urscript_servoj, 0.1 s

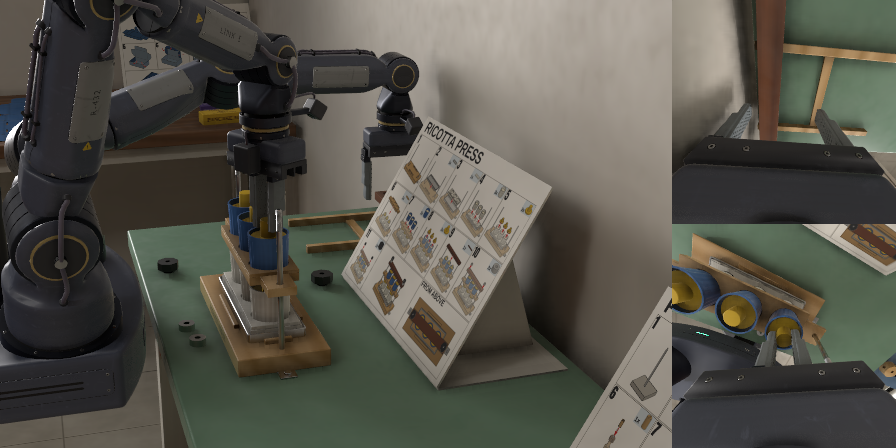R joints -5 11 21 116 -24 65 9, 349 -133 190, 0 0 -100, 49 -87 0, 20. L joints 11 71 28 24 -46 88 -92, 686 298 76, -1 0 -100, -100 3 1, 92. Torso joints 479. Base. Camera 61 -1455 645, 26 91 -32, 96 -28 0
servoj([-0.0830, 0.1915, 0.3743, 2.0173, -0.4216, 1.1427, 0.1582]) # right
rq_move(208) # right
servoj([0.1991, 1.2367, 0.4881, 0.4141, -0.8087, 1.5385, -1.5985]) # left
rq_move(41) # left
set_torso([0.479])
set_base([0.000, 0.000, 0.0000])

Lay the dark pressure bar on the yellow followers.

servoj([-0.0819, 0.1948, 0.3720, 2.0264, -0.4263, 1.1293, 0.1615]) # right
rq_move(231) # right
servoj([0.2002, 1.2694, 0.4803, 0.4305, -0.8088, 1.4924, -1.5784]) # left
set_base([0.000, 0.000, -0.0002])
